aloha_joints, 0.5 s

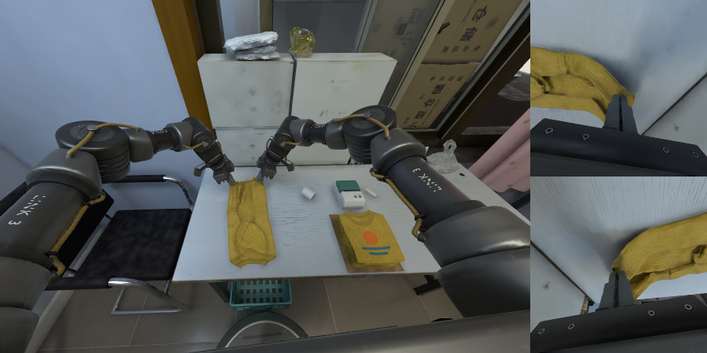R joints 92 6 -120 59 -40 23 67, 671 -33 87, 11 40 -91, -99 7 -9, 4. L joints 90 11 -113 61 -53 17 58, 660 84 85, 9 -30 -95, 100 2 8, 2. Torso joints 701. Base. Camera 131 -8 649, 70 -7 -71, -9 -100 0
[1.579, 0.185, -1.967, 1.073, -0.917, 0.293, 1.004, 0.02, 1.598, 0.106, -2.092, 1.027, -0.695, 0.394, 1.173, 0.03, 0.701, 0.000, 0.000, 0.000]

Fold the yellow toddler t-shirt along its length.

[1.618, 0.263, -1.911, 1.290, -0.941, 0.161, 1.109, 0.00, 1.655, 0.179, -2.043, 1.237, -0.726, 0.260, 1.242, 0.06, 0.701, 0.000, 0.000, 0.000]
